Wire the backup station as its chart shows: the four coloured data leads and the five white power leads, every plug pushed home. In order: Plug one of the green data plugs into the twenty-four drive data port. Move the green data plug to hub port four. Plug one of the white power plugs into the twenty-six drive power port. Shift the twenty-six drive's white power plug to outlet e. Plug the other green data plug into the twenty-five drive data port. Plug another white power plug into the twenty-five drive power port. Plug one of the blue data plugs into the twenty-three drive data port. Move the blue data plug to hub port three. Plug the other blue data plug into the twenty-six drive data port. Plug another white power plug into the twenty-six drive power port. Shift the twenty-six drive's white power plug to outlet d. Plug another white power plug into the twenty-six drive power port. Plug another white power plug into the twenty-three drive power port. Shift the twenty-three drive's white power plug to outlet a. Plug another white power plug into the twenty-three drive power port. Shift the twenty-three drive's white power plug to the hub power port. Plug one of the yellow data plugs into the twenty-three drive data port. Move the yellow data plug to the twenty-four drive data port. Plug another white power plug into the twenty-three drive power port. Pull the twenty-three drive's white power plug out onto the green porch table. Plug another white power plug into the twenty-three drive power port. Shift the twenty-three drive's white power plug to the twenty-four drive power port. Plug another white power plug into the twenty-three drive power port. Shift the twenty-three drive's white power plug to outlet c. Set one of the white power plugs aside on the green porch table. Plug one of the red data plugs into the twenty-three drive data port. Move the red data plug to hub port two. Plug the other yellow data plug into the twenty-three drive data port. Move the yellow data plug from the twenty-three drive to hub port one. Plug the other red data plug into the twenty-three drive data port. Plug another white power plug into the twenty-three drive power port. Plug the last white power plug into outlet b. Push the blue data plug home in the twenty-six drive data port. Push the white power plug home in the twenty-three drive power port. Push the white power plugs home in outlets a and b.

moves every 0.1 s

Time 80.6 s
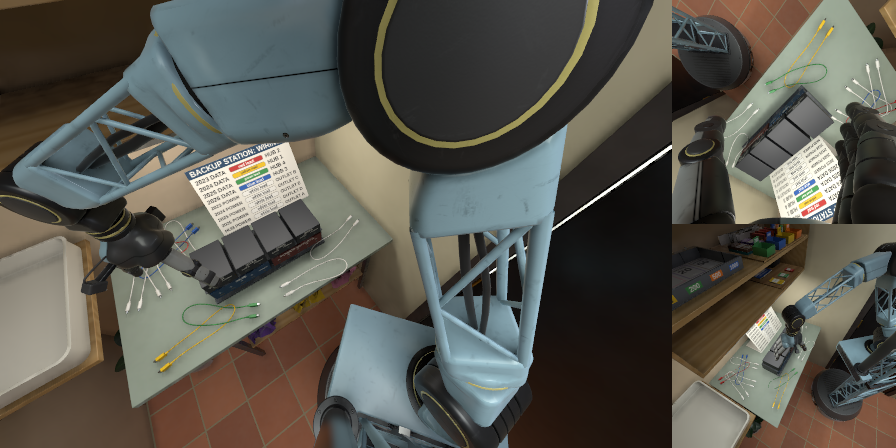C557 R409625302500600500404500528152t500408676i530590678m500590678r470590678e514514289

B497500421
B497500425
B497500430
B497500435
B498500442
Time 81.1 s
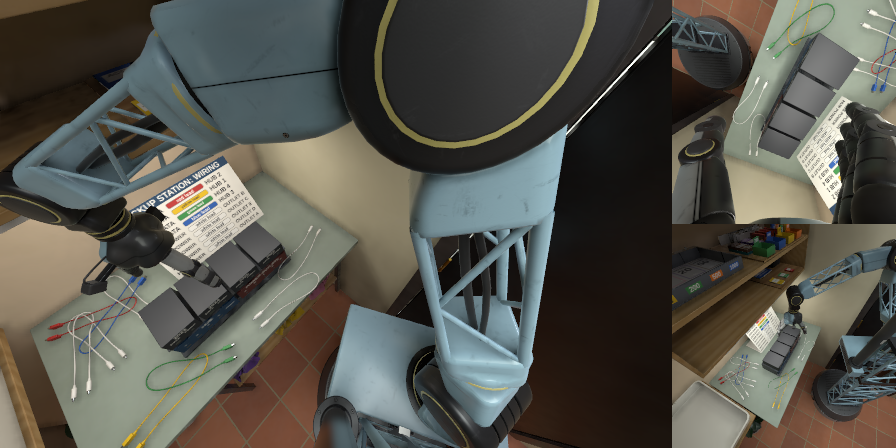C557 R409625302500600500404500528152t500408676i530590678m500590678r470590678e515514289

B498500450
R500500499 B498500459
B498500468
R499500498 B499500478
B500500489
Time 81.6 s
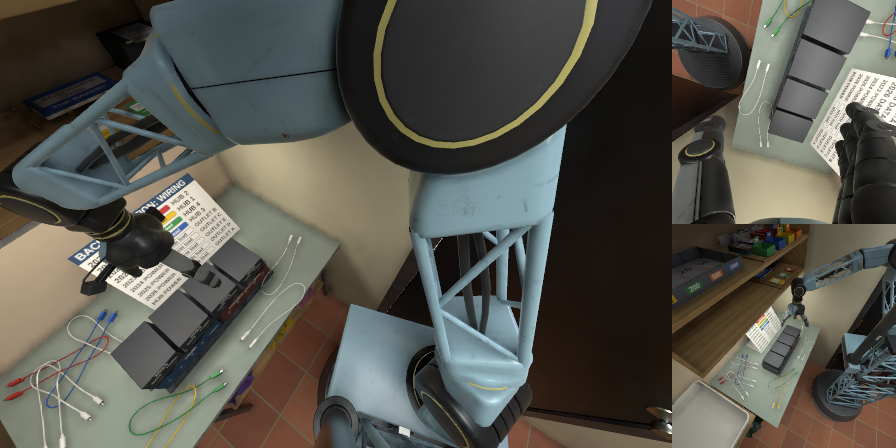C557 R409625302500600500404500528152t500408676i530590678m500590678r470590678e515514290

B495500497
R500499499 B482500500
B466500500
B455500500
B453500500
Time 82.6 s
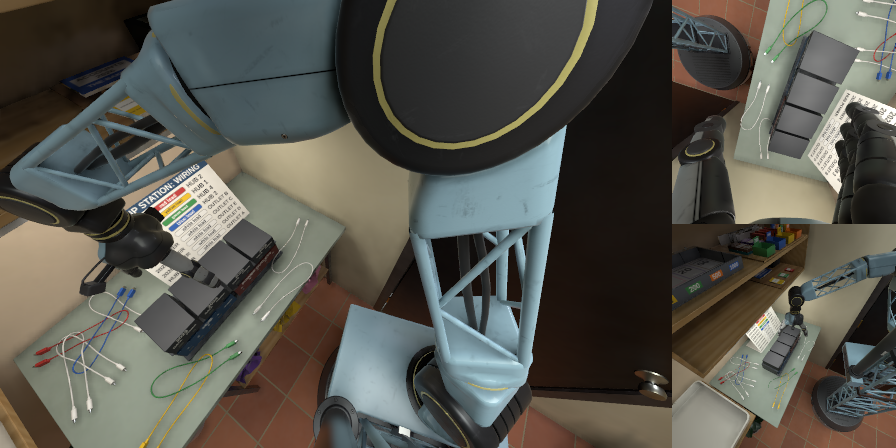C557 R409625301500600500404500528152t500408676i530590678m500590678r470590678e516514290

B499500527
R499500496 B499500537
B499500544
B499500551
B498500558
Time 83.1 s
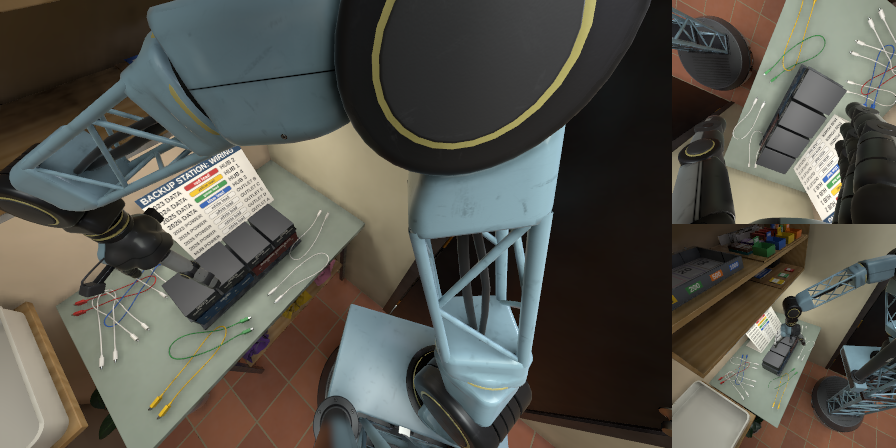C557 R408625301500600500404500528152t500408676i530590678m500590678r470590678e515514290

R500499499 B498500565
B498500570
R500500499 B498500575
B497500578
B497500581
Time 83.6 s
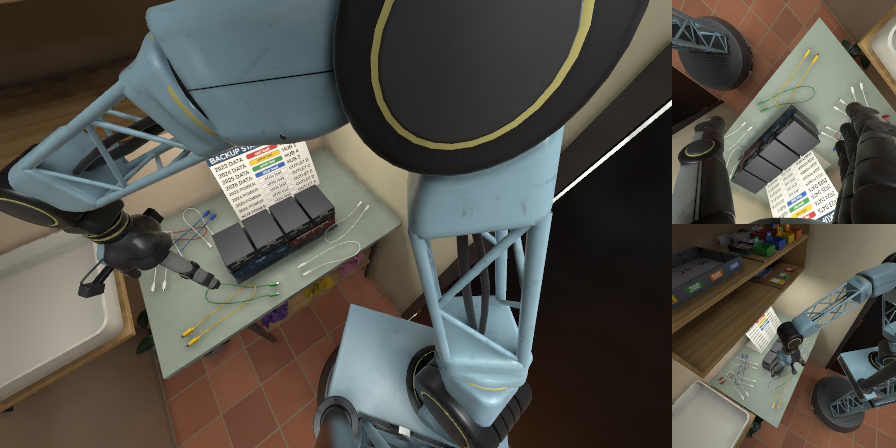C557 R408625301500600500404500528152t500408676i530590678m500590678r470590678e517514291

R500499499 B497500582
B497500582
B497500581
B497500580
R501500500 B498500577
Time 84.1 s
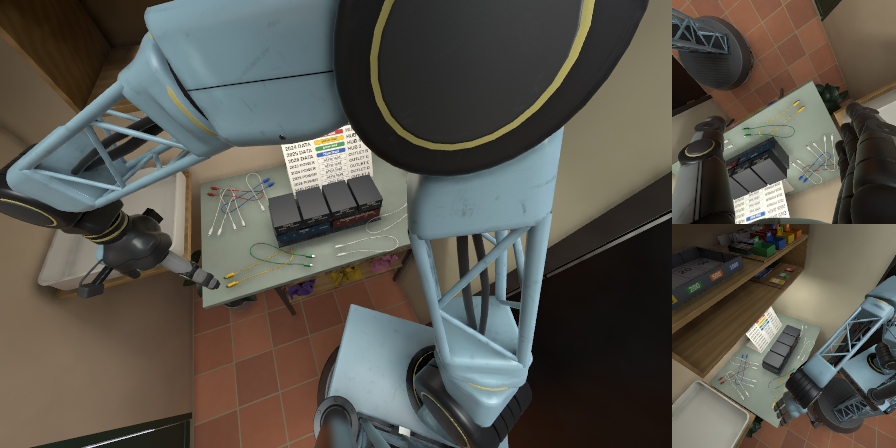C557 R408625301500600500404500528152t500408676i530590678m500590678r470590678e517514291

B498500572
B498500567
B497500562
B498500556
R501500501 B498500548
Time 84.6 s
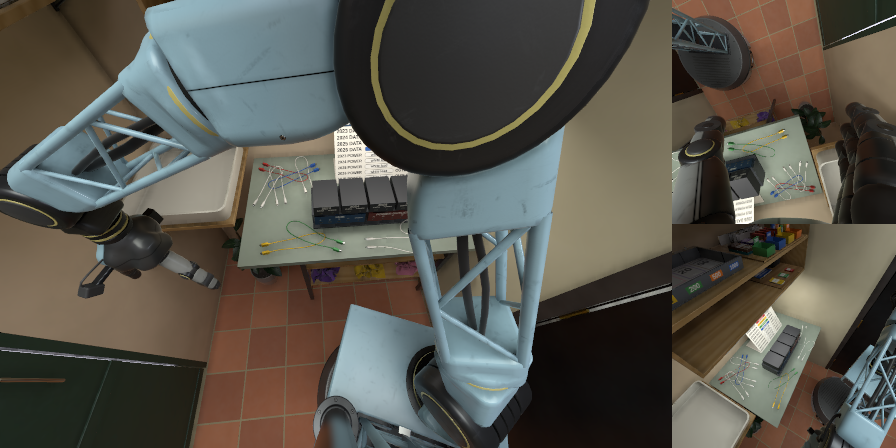C557 R408625301500600500404500528152t500408676i530590678m500590678r470590678e516514291

B499500540
B499500531
B499500522
R501499501 B499500513
R501499501
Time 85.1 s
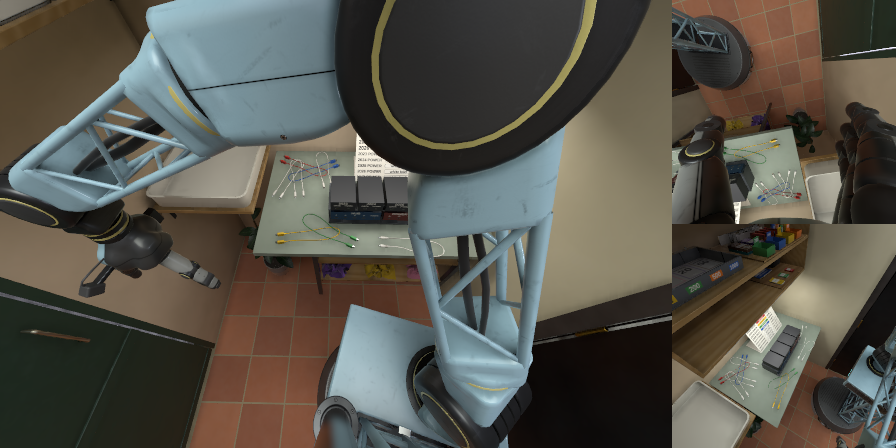C557 R409625301500600500404500528152t500408676i530590678m500590678r470590678e516514290

hold
R501500501
hold
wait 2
Ri500504498r500504498
Ri500515493r500515493
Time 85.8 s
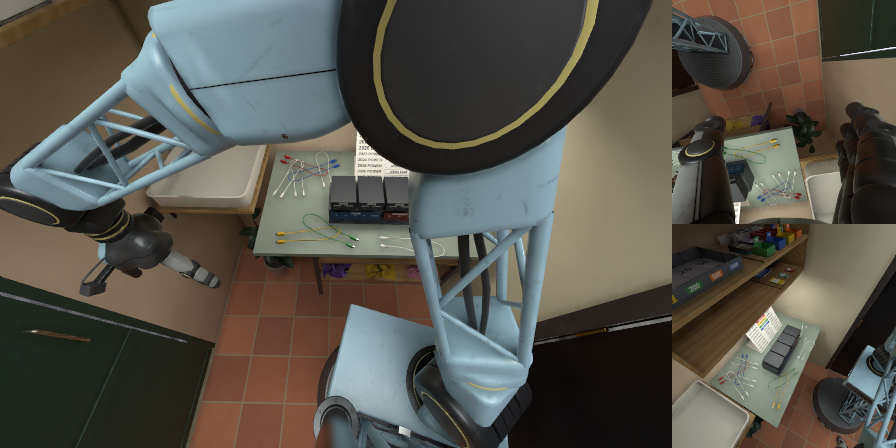C557 R409625301500600500404500528152t500408676i530591678m500590678r470591678e516514290

Ri500524487r500524487
Ri500528483r500528483
Ri500522484r500522484
hold
hold
Ri500505496r500505496
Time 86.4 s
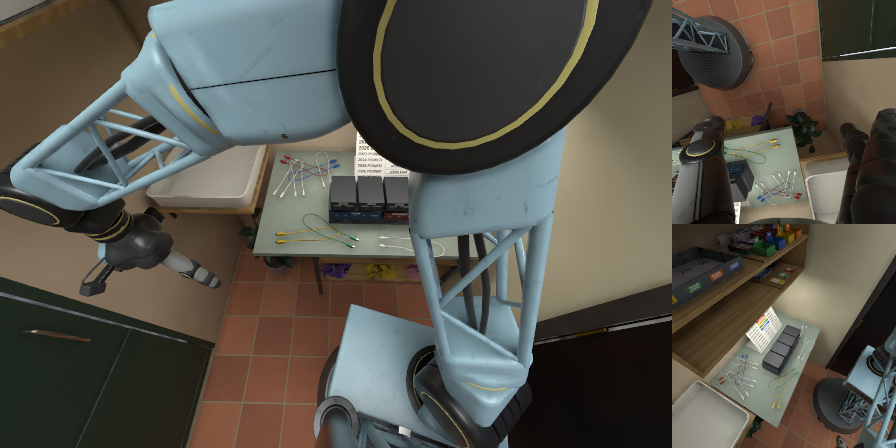C557 R409625301500600500404500528152t500407676i530621660m500590678r470621660e516514290

Rt500501500m500499499
Rt500494496m500496501
Rt500509503m500480506
Rt500526509m500480506
Rt500529510m500480505
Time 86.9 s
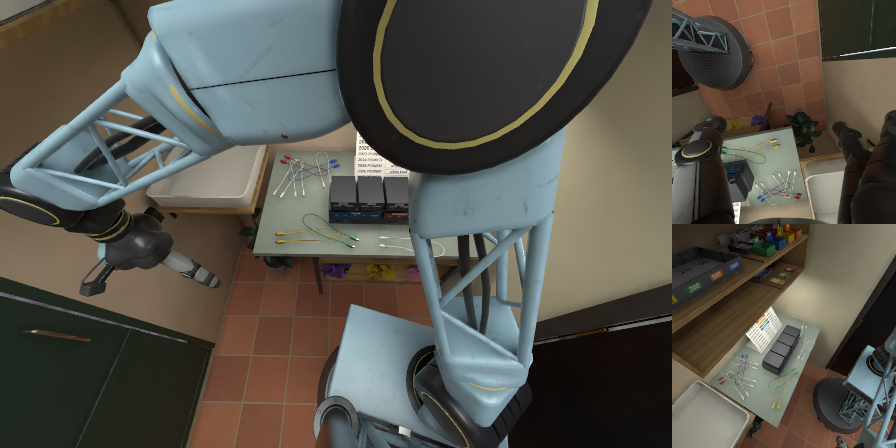C557 R409625301500600500404500528139t500413678i530626656m500576682r470626656e516514290

Rt500524507m500480503
Rt500514503m500480502
Rt500509501m500480501
Rt500508500m500483500
Rt500507500m500487499
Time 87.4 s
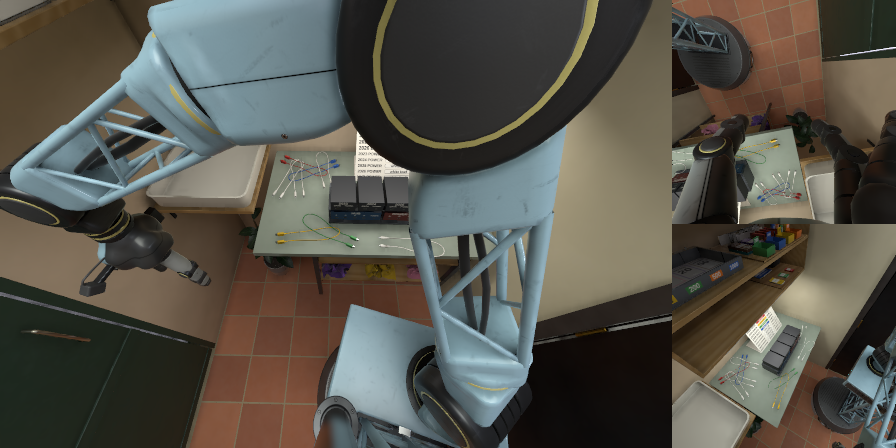C557 R409625301500600500404500528086t500438685i530626656m500547685r470626656e516514290

Rt500509499m500491498
Rt500511499m500493498
Rt500512498m500494498
R501500500t500500496i500499501m500503495r500499501
R508500505500501500500t500483492m500505488
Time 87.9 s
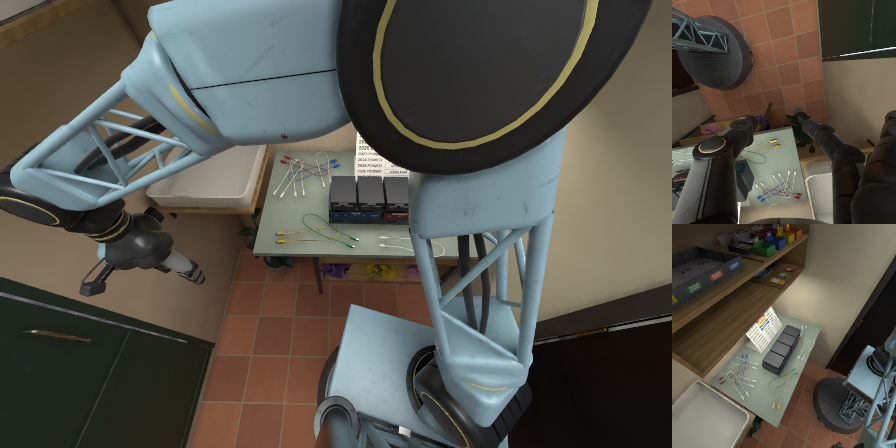C557 R409625301500600500404500528061t500452683i530626656m500536682r470626656e516514290

R516500510499503500500t500485493m500502484
R523499515496509498500t500492495m500497482
R527500517494517496500t500503497m500493487
R533508522493524493500t500508499m500491493
R540517525495527491500t500511500m500490498
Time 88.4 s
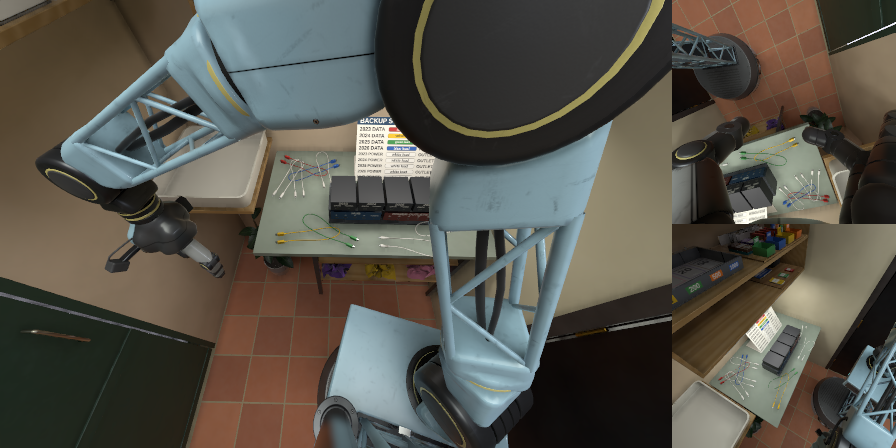C557 R420626309504600493413507548067t500442676i530625657m500532661r470625657e521512291

R544524527497528489500t500512496m500494499
R546529528500528487500t500512493m500495500
R547531528503528486500t500511488m500496500
R547532528506528486500t500510486
R547531528509527486500t500509488
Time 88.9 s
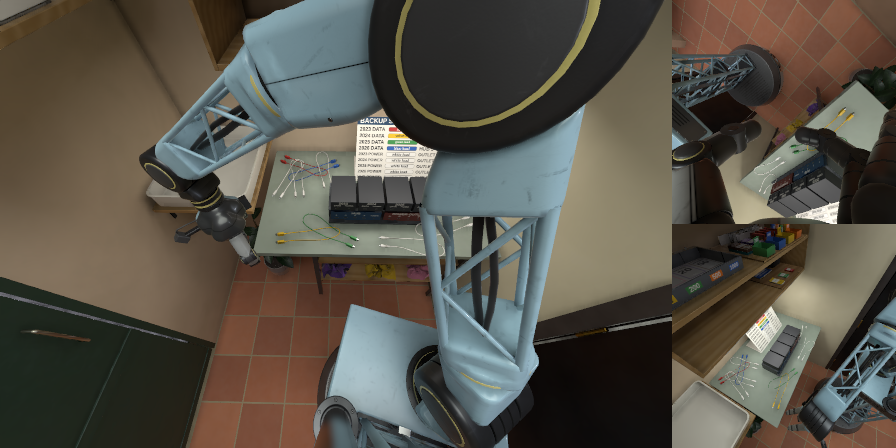C557 R444640323520597488451521584040t500460665i530625657m500523660r470625657e522513294

R547531527510526486500t500510493
R546531529510526487500t500508497
R546531530511526488500t500507500
R547531531511527488500t500507500
R547530531511527488500t500503499i500499501m500496498r500499501
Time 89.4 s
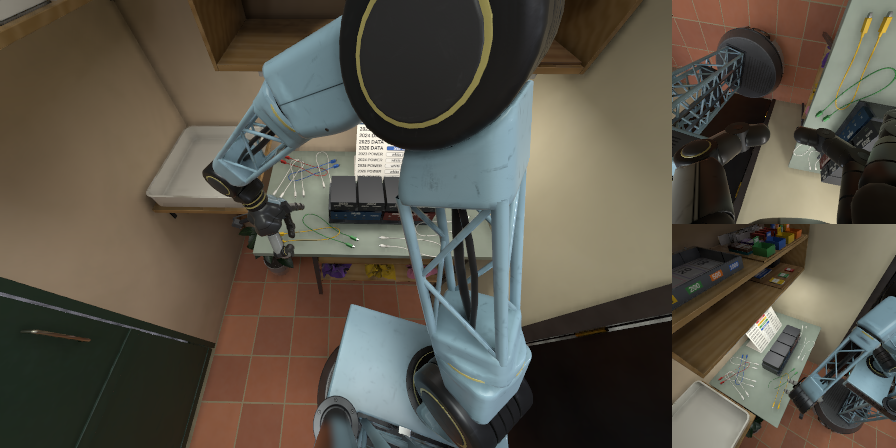C557 R468656338536593490500511599028t500472658i530625657m500523660r470625657e518517300

R547530533511527489500t500499500i500499500m500499500r500499500
R547531534511527489500t500502500
R547531534510527490500t500502500i500499501m500497499r500499501
R547532535509528491500t500501500i500501499m500501500r500501499
R545534537509528492500t500502500
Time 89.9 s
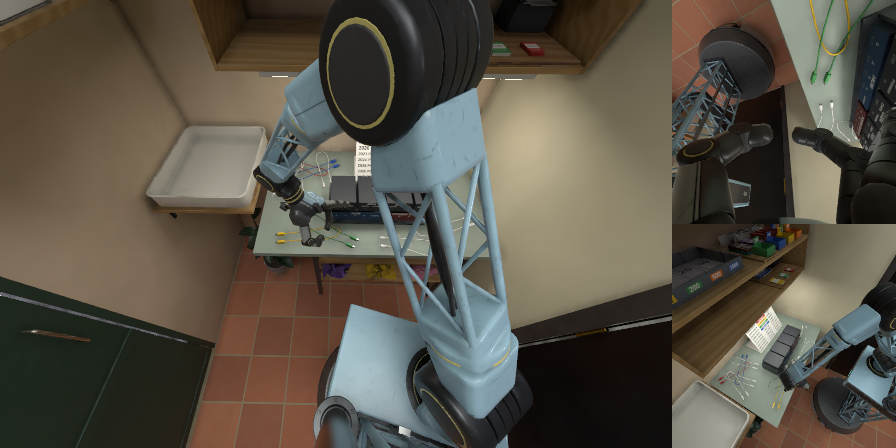C557 R490670353546588485544492589023t500474658i530624657m500520659r470624657e513526311

R542537538509528492500e496528536
R533541533507526494500
R524545527506524495500i500501500
R513545517504516497500
R505543508
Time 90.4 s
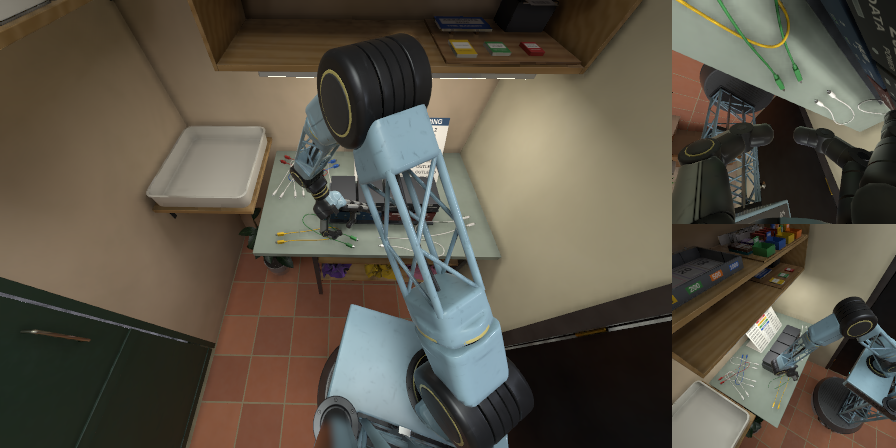C557 R508693370546584472579476556023t500475658i530625656m500522660r470624657e510542330

R501536501
R500528499
R500516500
R500507500
hold
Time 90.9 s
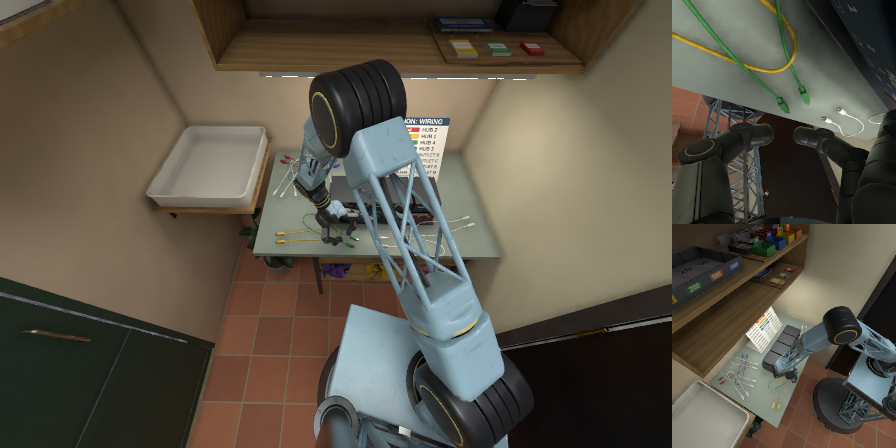C557 R508706371546585472579476556023t500475658i530625657m500522660r470624657e507550335

hold
hold
hold
R507513498
R514525497500500501500
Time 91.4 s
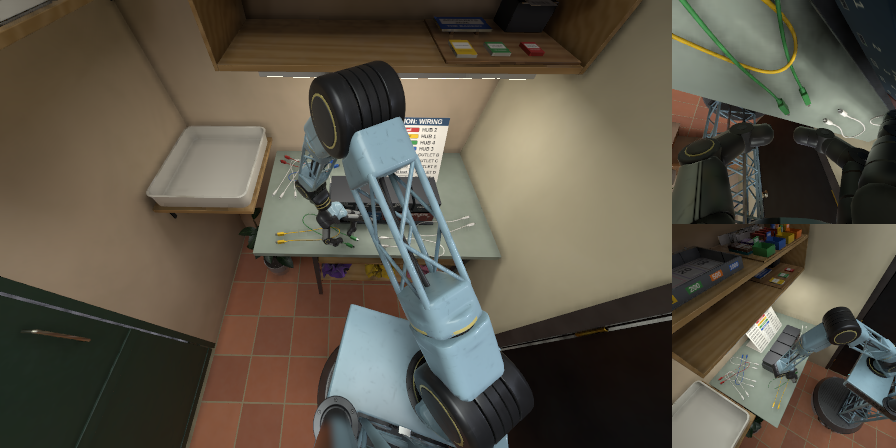C557 R510709370546585473579476556023t500475658i530625657m500522660r470624657e506551336

R512522497
R505508499
hold
hold
R501500501
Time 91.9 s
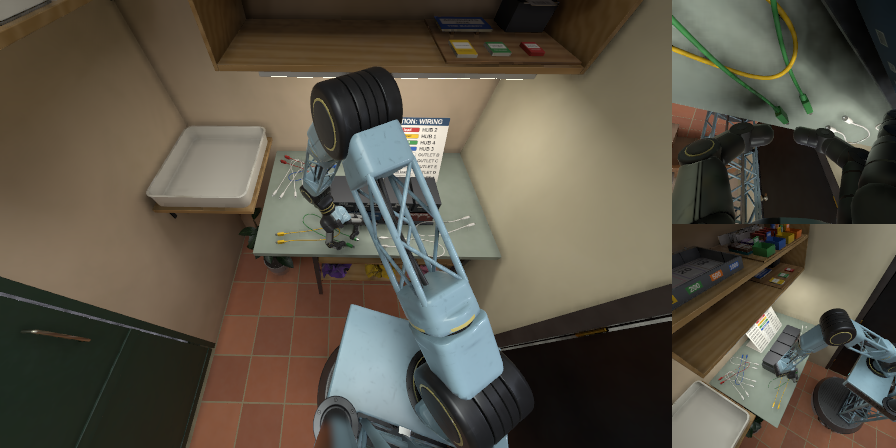C557 R512713370545585473579476556023t500475658i530625657m500522660r470624657e506554338

R501502500
R501504500
R500506500500500499500
R500506500
R500506500
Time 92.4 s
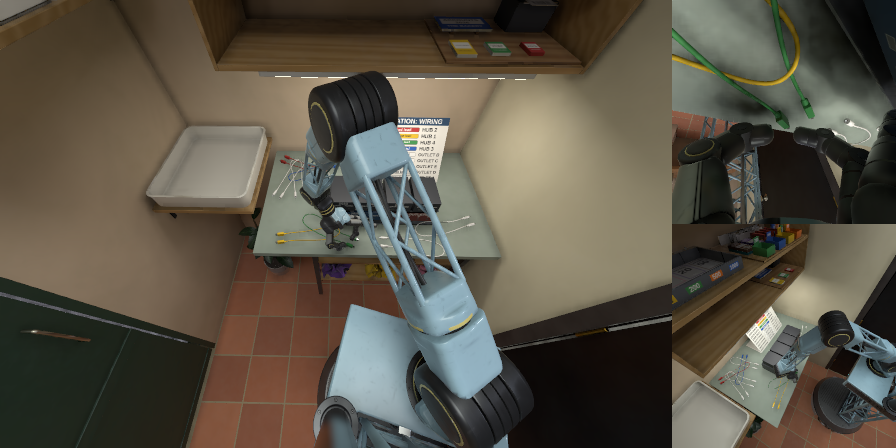C557 R512715370546585473579476556023t500475658i530625657m500522660r470624657e506556339

R501505500
R501504500
R500504500
R500505500
R500505500
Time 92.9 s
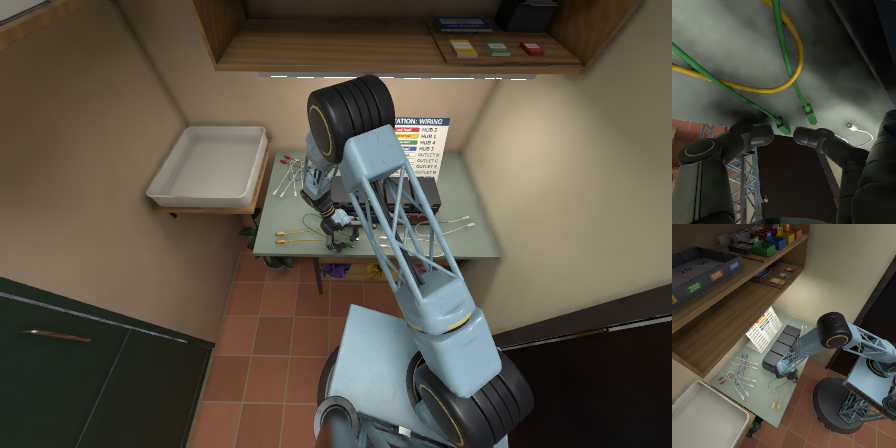C557 R512718370546585473579476556023t500475658i530625657m500522660r470624657e505558340

R500505500
R500504500
R500505500
R500505500
R500500500
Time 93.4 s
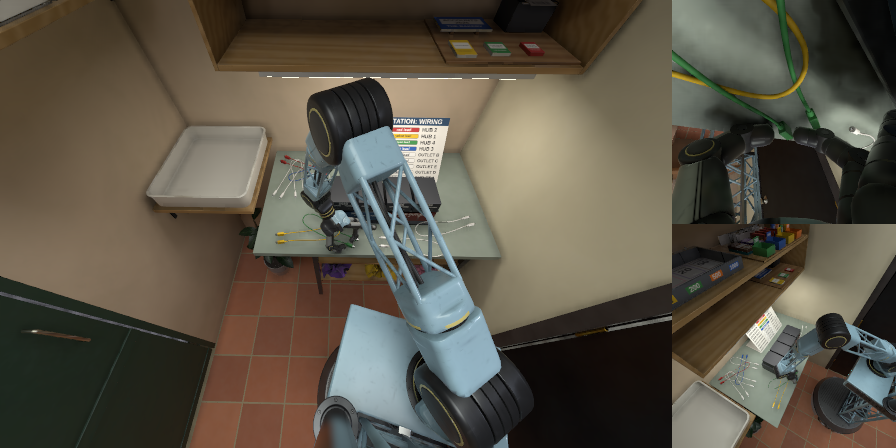C557 R512719370545585473579476556022t500476657i530625657m500522660r470624657e504559341

hold
hold
hold
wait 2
R501499499t500500501
R502498499
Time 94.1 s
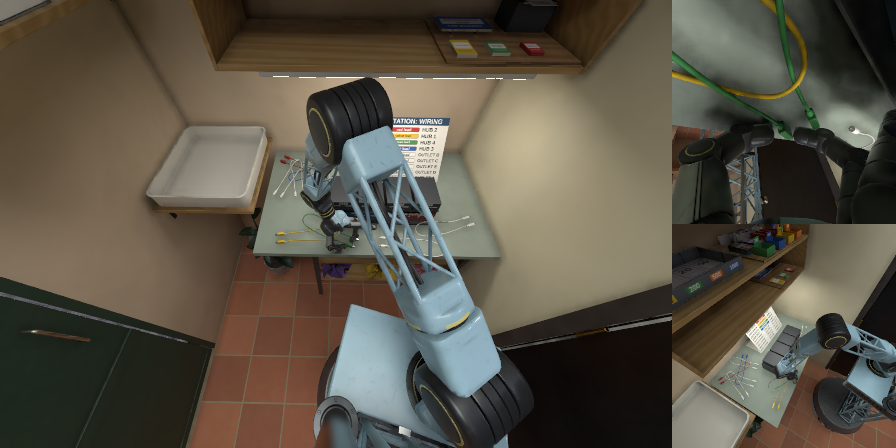C557 R512719370545585473579476556023t500476657i530625657m500522660r470624657e504559340

R503499499
R503500499
hold
hold
hold
Rt500504500m500497501
